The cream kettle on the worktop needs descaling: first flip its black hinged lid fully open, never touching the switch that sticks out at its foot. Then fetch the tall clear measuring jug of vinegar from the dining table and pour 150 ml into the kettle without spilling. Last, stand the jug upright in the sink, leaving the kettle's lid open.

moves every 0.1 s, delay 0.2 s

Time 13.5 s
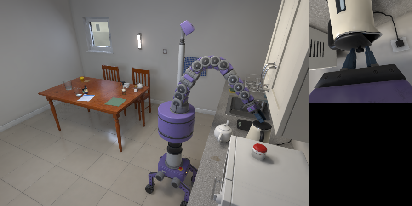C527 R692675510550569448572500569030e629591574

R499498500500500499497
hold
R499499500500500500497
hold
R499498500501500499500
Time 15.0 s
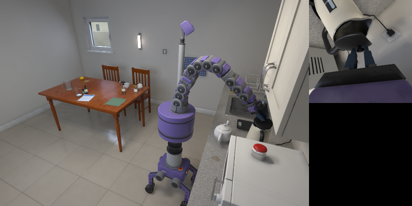C527 R690668506565573479567457560024e603585537

R494493491515500493500
R494493490515500492500
R494495491515500492500
R494496490515500493500
R494497490515500493500
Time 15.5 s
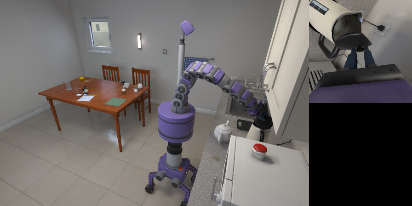C527 R687664501576565500559432544024e590595521

R494498490515500493500
R494499489515500494500
R494500489515500494500e500515485
R494500489515500493500e501514486
R494502490515500493500e502517485
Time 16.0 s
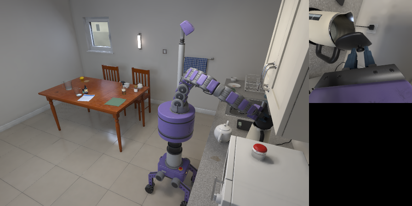C527 R685662496584551517548415521024e584606513

R495502490515500494500e504518487
R495503491514500495500e505518488
R497502496508500497500e503511493
hold
R500501500500500501500
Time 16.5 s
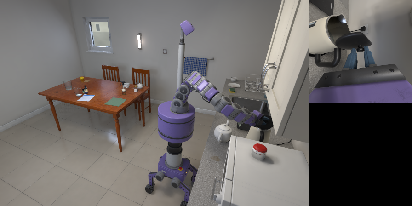C527 R682662490590534529536407497024e584614507

hold
hold
hold
R500499501500500500500
hold
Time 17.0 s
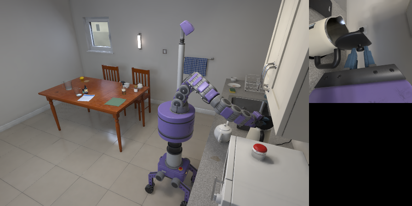C527 R682662490590532530535406495023e585615506

R499499501500500500497
hold
hold
hold
hold
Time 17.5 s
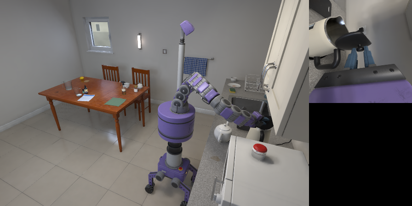C527 R682662490590531530534406494022e585616506

hold
R499498501500500500518
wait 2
R500499502
R498498501499500501500
R486495497498500502500e491489495
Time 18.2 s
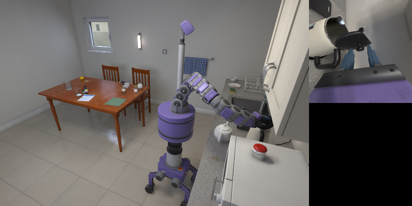C527 R682662490590531530534406494040e584616506

R471491492498500503500
R461487490497500503500
R460485493496499502500
R469487503491498504500
R481491513486498506497
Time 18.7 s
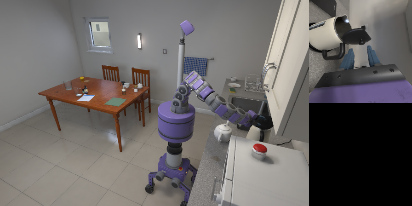C527 R667658486589536528538407499040e572608505

R488493519483498507500
R490494520483497507500
R491495520483497508500
R491494518483498508500
R490495519483498507500
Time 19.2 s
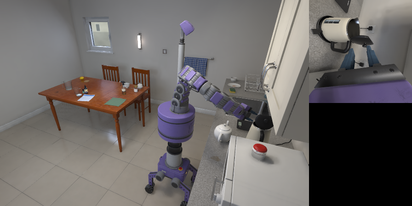C527 R660655494582554518549417527037e564594515

R490494519483498507497
R491495518484498507500
R491494519484498507500
R491494519483498508500
R491494519483498508500
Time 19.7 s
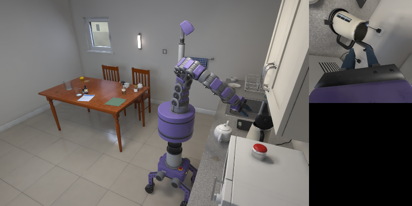C527 R655653504574567501557437552034e564580530

R492493518484497507500
R491494518484497507500
R491493519483498507497
R491493518483499507500
R491494519484498508500
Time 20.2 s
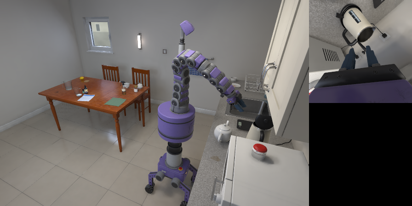C527 R650650513564574480562465571032e568569551

R492492517483498508500
R491493517483498507500
R491493517484498507500
R494494510490499504500
R498497504
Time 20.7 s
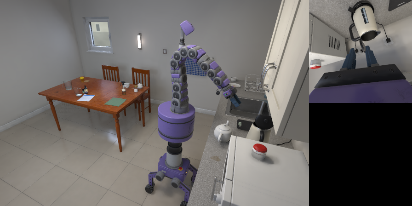C527 R646647522555573459561498579031e574565578

R498500500500500501500
hold
hold
B498501502
B494502505
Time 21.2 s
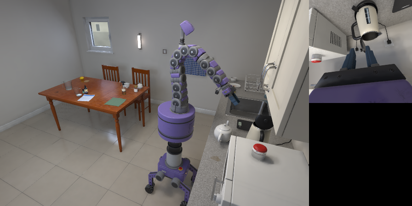C527 R645647523554572457561502579031e575565581

R498498501 B488502509
B483503514
B478505518
B474506522
B469506526
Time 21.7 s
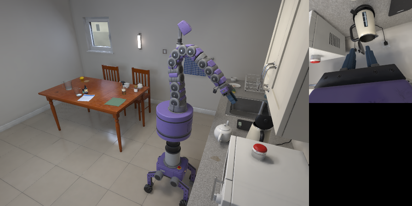C527 R643647532556572459558501582031e569565587

B464507530
B460508533
B456508537
B452509540
B448510543
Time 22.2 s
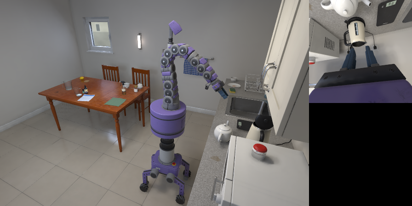C527 R634647557560572466548502588031e554565603

B445510546
B441510548
B438511551
B436512553
B434512555
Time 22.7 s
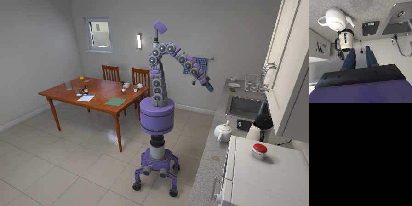C527 R614647591565572477532502595031e528565622

B432512557
B430512558
B429512559
B428512560
B427512560
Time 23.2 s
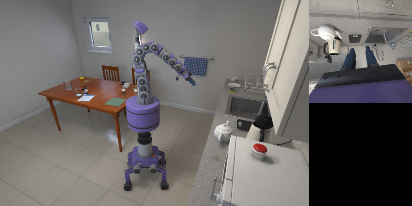C527 R586647625568572490512502599031e499565637

B427512560
B427512560
B427512560
B428512559
B430512558
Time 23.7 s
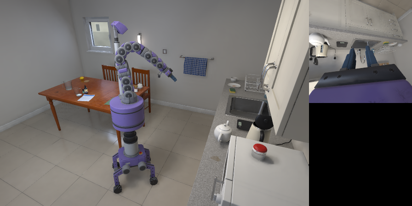C527 R540647658569572508487502599031e450565648

B432512557
B434512555
B436511553
B438511552
B441511549
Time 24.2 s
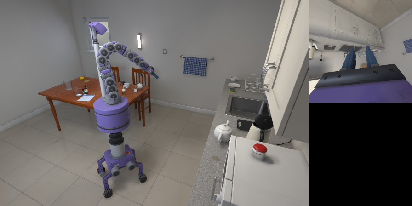C527 R496647677565572522466502594031e410565648

B444510546
B447509544
B451509541
B455509537
B459508534
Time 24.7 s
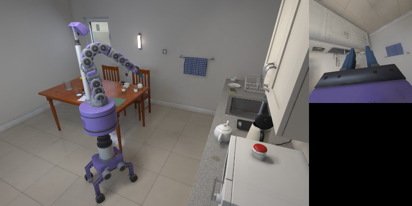C527 R462647685561572532452502587031e384565643

B464507530
B468506526
B473505523
B478505519
B483504515
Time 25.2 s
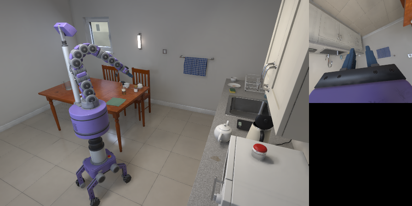C527 R434647687556572540441502581031e359565634

B487503510
B492502506
hold
hold
hold
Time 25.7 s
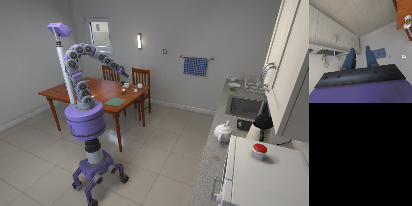C527 R426647687555572542438502578031e353565632

hold
hold
hold
hold
B500503501
B500507502
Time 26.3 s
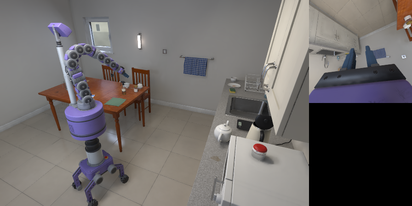C527 R426647687555572542438501579031e353565632

B500512502
B500517503
B500521504
B500525505
B500530506
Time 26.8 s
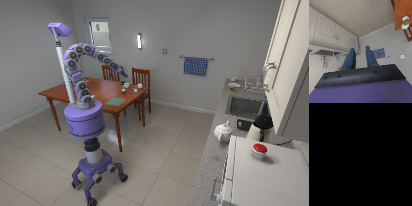C527 R422647691554572543437501578031e349565636

B500534507
B501538508
B501542509
B500546510
B500550511
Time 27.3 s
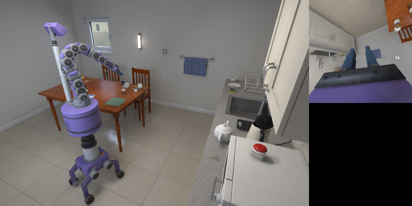C527 R404647708553572544435501576031e332565651

B500553511
B500556511
B500559512
B500562513
B500564514
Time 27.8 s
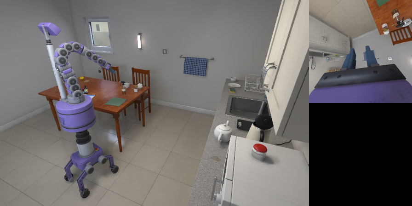C527 R380647728551572546432501574031e313565667

B500567514
B500569514
B500570514
B500571515
B500573515
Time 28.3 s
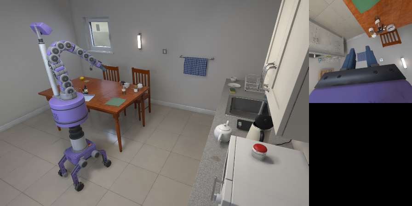C527 R343647758549572549428501569031e277565694

B500574516
B500575516
B500575515
B500574515
B500574516
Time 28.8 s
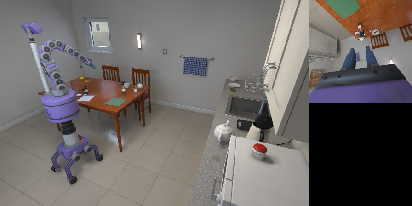C527 R303647785546572552424501565031e242565718

B500573516
B500573515
B500572514
B500570514
B500568514
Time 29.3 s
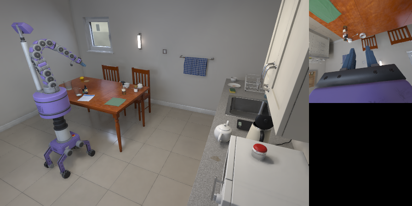C527 R263647810543572554420501561031e205565739

B500566514
B500564514
B500561513
B500558512
B500555512
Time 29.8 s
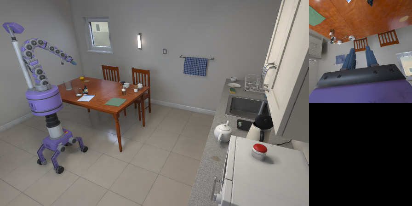C527 R225647830540572556417502556031e172565756

B500552511
B500549510
B500545509
B500541508
B501537508
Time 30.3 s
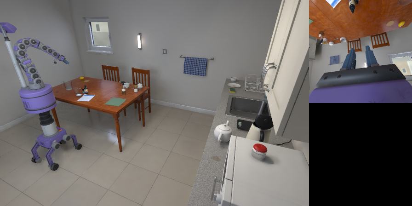C527 R195647844537572558415502553031e145565768

B501533507
B500529506
B500525505
B500520504
B500515503
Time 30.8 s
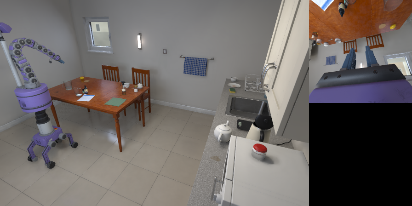C527 R176647852536572559414502551031e129565775

B500511502
B500506502
hold
hold
R497514515500496500500
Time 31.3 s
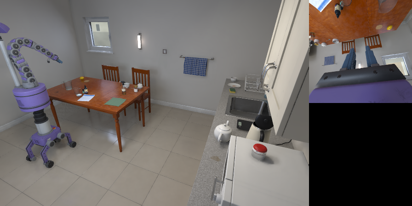C527 R170647855536572559413502550031e124565777

R491529532500493499500
R487537540500492499500
R485536538500491499500
R483537534500491499500
R482537533501492499500
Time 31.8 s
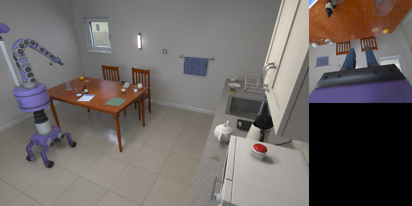C527 R166661870529573562408503540031e131572794

R480537532502492499500
R478538529501492499500
R477539527501492500500
R474540525501492500500
R473539522502492500500
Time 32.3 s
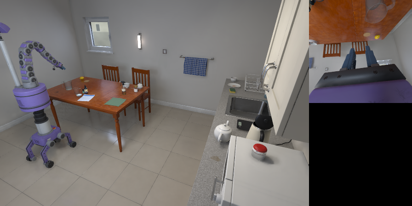C527 R155683888521572566404504526031e135586816

R472541519502492500500
R471541517502492501500
R470541514502492501500
R469542510501493501500
R468542508501493501500
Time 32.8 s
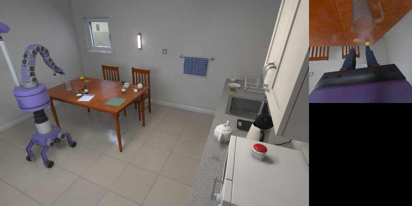C527 R140706899511571570401503512031e135605833

R468544505501493502500
R468543503502493502503
R467543500502493502500
R469539499501493501500
R481524498
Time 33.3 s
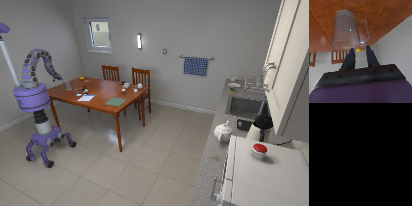C527 R123730903500570572400501500034e131628846

R494508498
hold
hold
hold
R500498499
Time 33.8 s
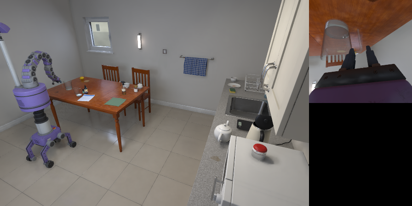C527 R118737903497570572400500496034e128634849

R499498500
hold
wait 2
R500508509
R500517519501501501500
R500519522501502501500
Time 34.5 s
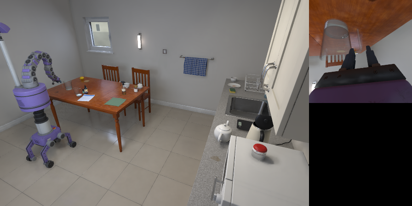C527 R117737903497570572400500496034e128636850

R500518518
R500515516
R500515514
R500514513
R500511512
